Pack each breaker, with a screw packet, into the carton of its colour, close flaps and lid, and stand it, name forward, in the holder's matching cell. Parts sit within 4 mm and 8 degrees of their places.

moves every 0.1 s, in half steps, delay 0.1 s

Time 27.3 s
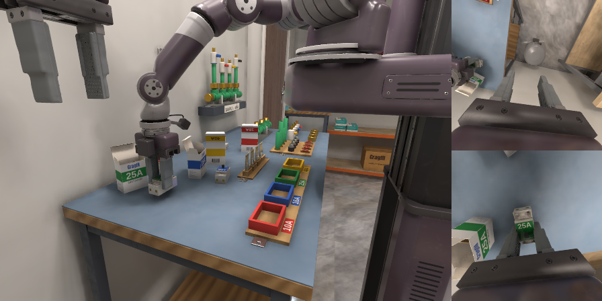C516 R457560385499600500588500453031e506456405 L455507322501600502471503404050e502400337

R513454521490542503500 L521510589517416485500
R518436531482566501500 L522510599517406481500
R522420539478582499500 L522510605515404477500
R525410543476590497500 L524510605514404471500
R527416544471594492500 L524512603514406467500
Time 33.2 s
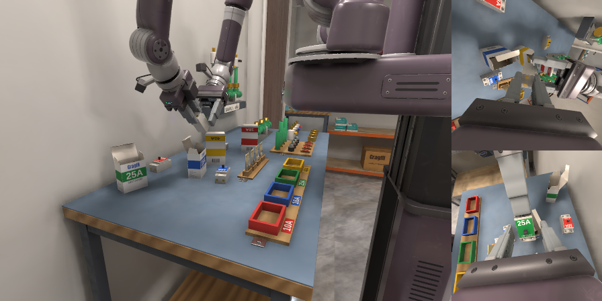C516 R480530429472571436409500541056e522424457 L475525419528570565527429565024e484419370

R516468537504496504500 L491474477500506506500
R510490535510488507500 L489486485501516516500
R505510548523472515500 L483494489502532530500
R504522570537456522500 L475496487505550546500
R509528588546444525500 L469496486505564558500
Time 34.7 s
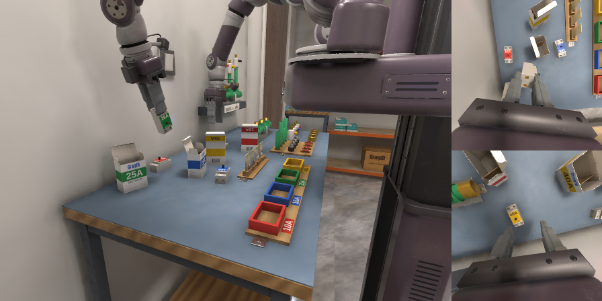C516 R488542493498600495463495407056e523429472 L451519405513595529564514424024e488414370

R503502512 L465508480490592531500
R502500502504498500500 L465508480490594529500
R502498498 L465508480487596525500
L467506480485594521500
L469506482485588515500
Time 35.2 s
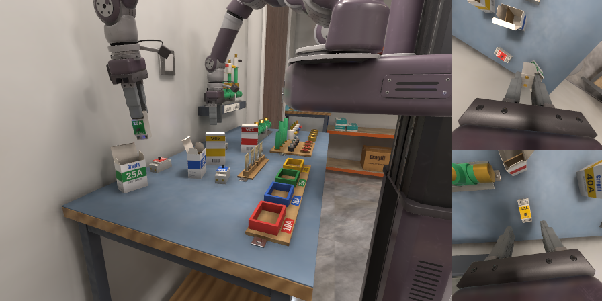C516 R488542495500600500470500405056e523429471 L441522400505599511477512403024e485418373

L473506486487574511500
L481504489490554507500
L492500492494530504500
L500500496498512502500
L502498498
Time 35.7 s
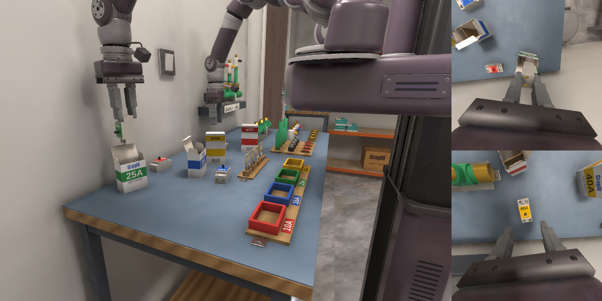C516 R488542495500600500470500405056e523429471 L435523397500600500431500428024e484420374

hold
hold
L500512500502498498500
L498528500
L498536500502500498500
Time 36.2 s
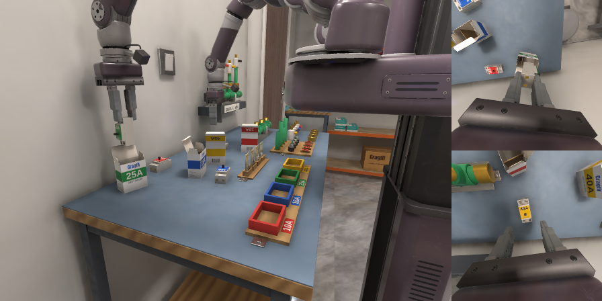C516 R488542495500600500470500405056e523429471 L435526397501600501431501427024e482423375

L502538498
L502530498
L502520498
L502508500
hold
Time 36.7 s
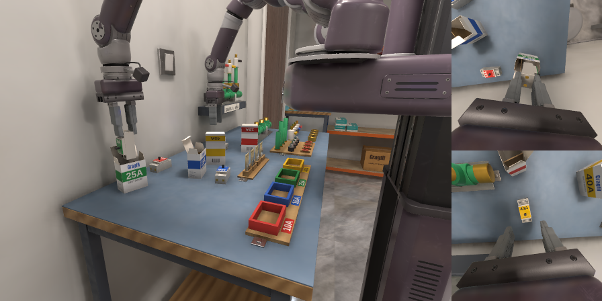C516 R488542495500600500470500405056e523429471 L434534397502600501431502428024e479427376

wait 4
L502498496
hold
hold
hold
R504516500 L504502500
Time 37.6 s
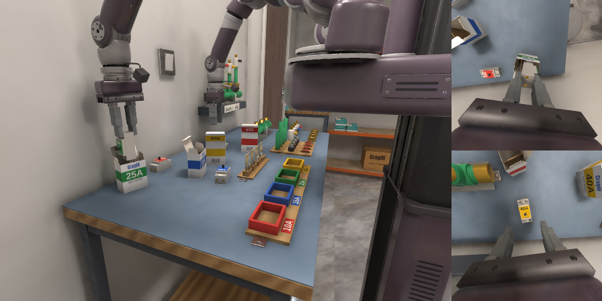C516 R488542495500600500470500405056e523429471 L434534397502600501431502428024e479427376

R504538500 L504508502
R504564502500498500500 L502514502
R504580502 L502520500
R504578500 L502532502
R506566500 L504542502
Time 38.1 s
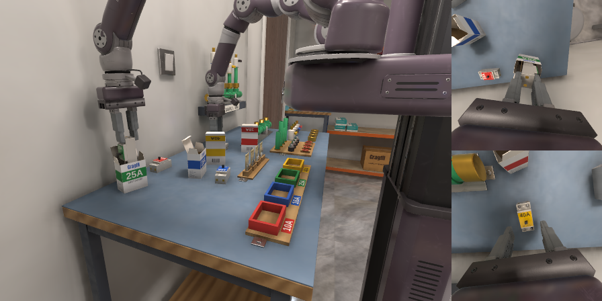C516 R489558496501600499471500404056e519440474 L435538397502600501431502428024e478430376

R504546500 L504550500
R502528498 L504552498
R502512498 L502542498
R502502498 L502530498
L502516498
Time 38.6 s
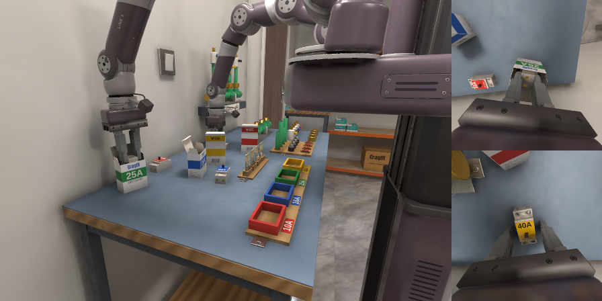C516 R489567496500600500471500404056e517449476 L435551398502600501431502428024e475439378

hold
hold
hold
R502498500500500500472 L502498500500500500510
L502498500500500500506
hold
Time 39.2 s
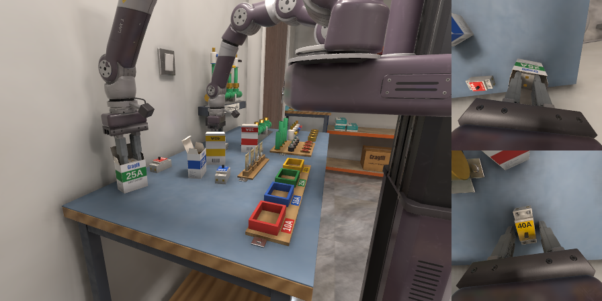C516 R489567496500600500471500404035e517449476 L435553397502600501431502428026e474441379

hold
R502494498 L502490500
R500486498500500500495 L502474500
R500474498 L508472506
R504460498 L517484511
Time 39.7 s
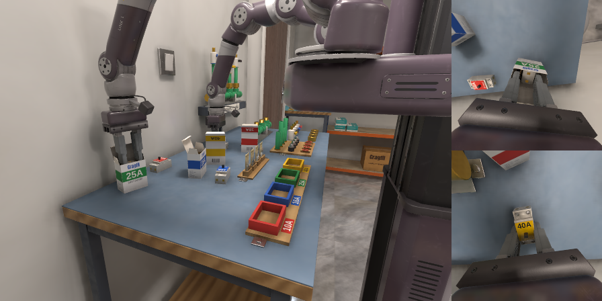C516 R489566496500600500471500404031e517448476 L435550398502600501431502428030e475439378

R504452492498506502500 L517484511
R501456478492516502500 L506466506
R501448456484534503500 L510458505504498498500
R502426432474554506500 L527464510512494493500
R501408414466566504500 L555462523523488489500
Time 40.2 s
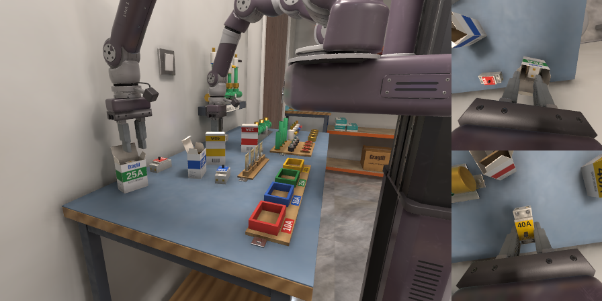C516 R489554491498600494458494409031e520438473 L438543401502600502432503427030e478433379

R500400406462572500500 L584446539537482482500
R502410402458576495500 L603432550545478475500
R502432398453576491500e517474489 L614426555548476469500e537444476
R500456398449576485500 L614424557548476467500
R500478398447574481500 L608426556546478467500
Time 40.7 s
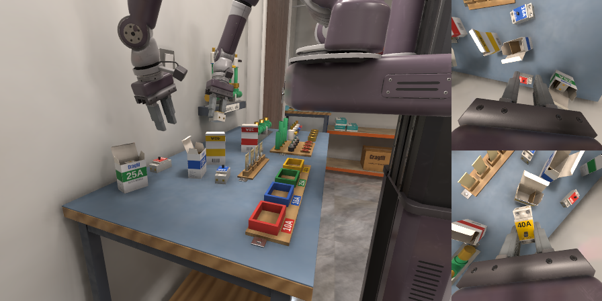C516 R489532466485593466412472462031e528420466 L461528411516592536448539424030e487418373

R500490400447570477500 L591436547538484470500
R500492404446566473500 L566452532529490476500
R501492418454554475500 L541470518519494485500
R503494442467536480500
R502496466479520487500
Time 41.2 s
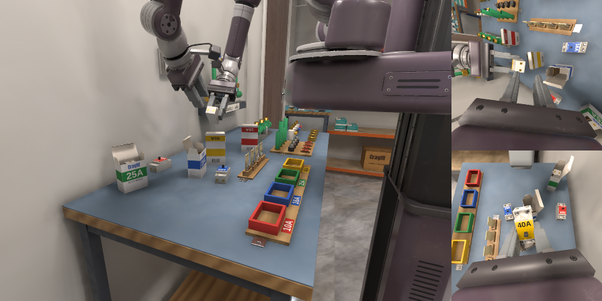C516 R488528439472574438406494534031e526422463 L482513422528571564471570435030e495412370

R501498486490508495500
L502498500
hold
hold
hold
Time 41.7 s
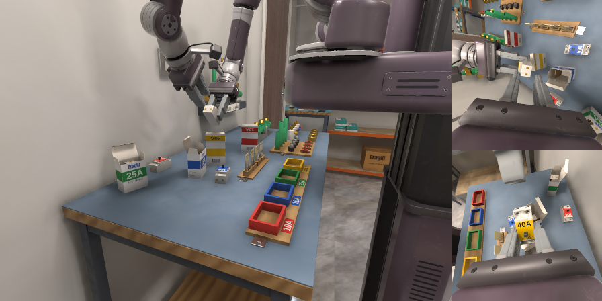C516 R488528437471570435408500540031e526423463 L482513422529571565471571435030e495412370

R502498498
R504498498
R504498498
R502498498
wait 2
L502498500500500500520
hold
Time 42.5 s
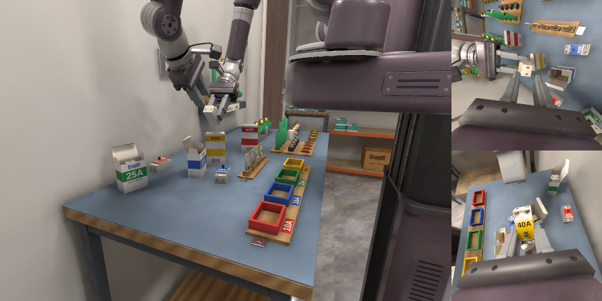C516 R488528436471570435408500540031e526423463 L482513422529571565471571435030e495412370

hold
hold
L504500500
L508508506502500500500
L511518515504498498500
L516528525506498498500
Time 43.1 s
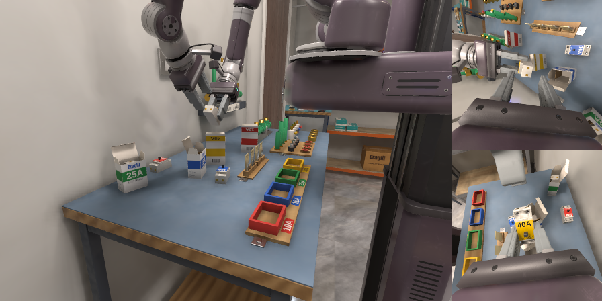C516 R488528436471570435408500540031e526423463 L482514423529570565471571436050e495412370

L518532529506498498500
L513526523
L509516513
L506506506
hold
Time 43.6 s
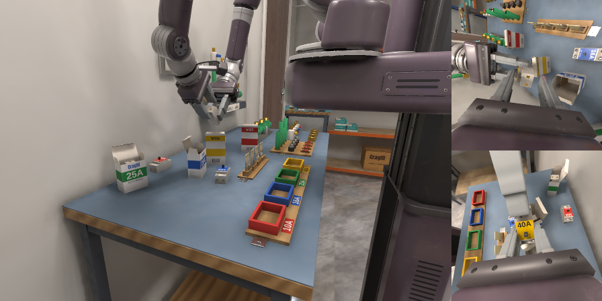C516 R488528436471570435408500540031e526423463 L485521430529568568474574438050e493419376

L502498498502500500500
hold
hold
L502498500500500500470
hold
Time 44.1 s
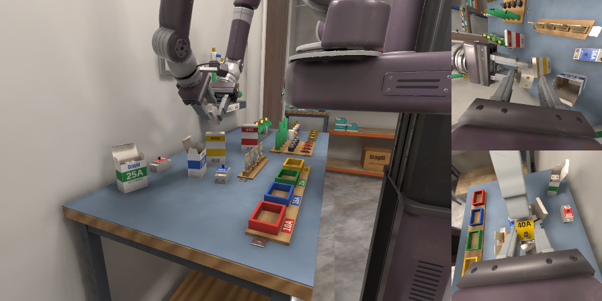C516 R488528436471570435408500540031e526423463 L485521430529567568474574438050e492419376

hold
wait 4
L502498498500500500495
hold
hold
R502498498500500500519
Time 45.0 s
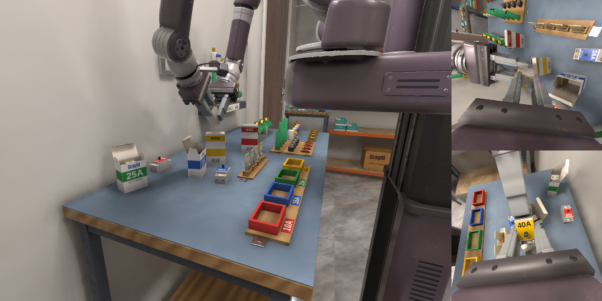C516 R488528436471570435408500540031e526423463 L486521430529567568474574438025e493419376

hold
hold
hold
R504494506 L500496496
R509482515 L498490492
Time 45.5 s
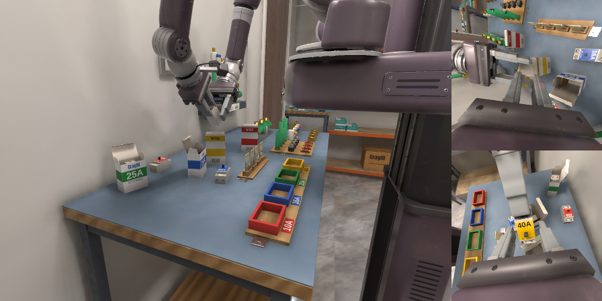C516 R489528437472570435408500540050e526423463 L485521429529567568474574438025e492419376

R514470525 L495482484
R516462533 L494474474
R524472531510500495500 L495476476
R533498518523498485500 L497488488
R551526513542496471500 L500496500498504506500
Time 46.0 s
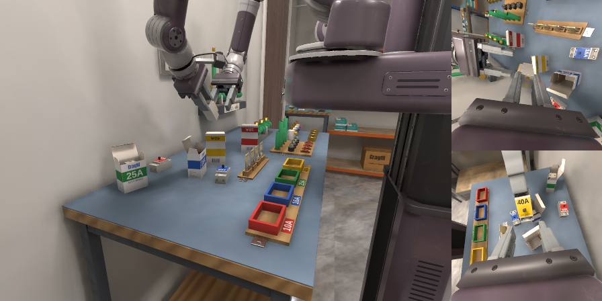C516 R493522444473574439408500540050e532417465 L484517425529567568474574438025e493416372

R575544520562496464500 L503500510495510514500
R588548525568498466500 L505502518489520525500
R586542523560498472500 L507502524486528533500
R580536523553498477500 L510502527482532537500
R573536518537500486500 L508504534478538539500
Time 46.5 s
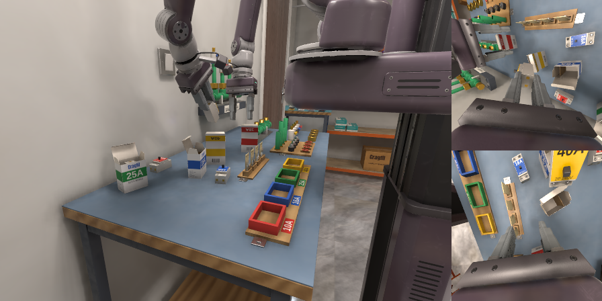C516 R515533450502599488409506541050e530409451 L485517430524580555445557439025e500412377

R571538512522500497500 L508504538476546541500
R569534510512500501500 L508504542472554542500
R555524507508500506500 L513506543468558540500
R536516502504500506500 L513510545466562536500
R518508499 L508514542466562530500
